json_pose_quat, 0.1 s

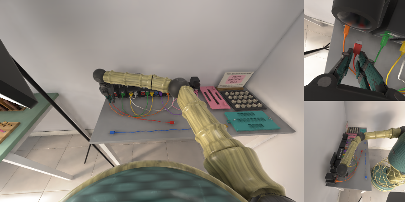R 742 286 71, 11 -1 -99, 0 -100 1, 19. Base. Camera 132 -4 646, 71 -3 -71, -5 -100 0
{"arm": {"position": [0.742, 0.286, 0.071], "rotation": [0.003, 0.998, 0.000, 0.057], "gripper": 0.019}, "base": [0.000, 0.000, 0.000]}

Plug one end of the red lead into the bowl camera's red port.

{"arm": {"position": [0.756, 0.287, 0.062], "rotation": [0.003, 0.998, -0.004, 0.061], "gripper": 0.000}}
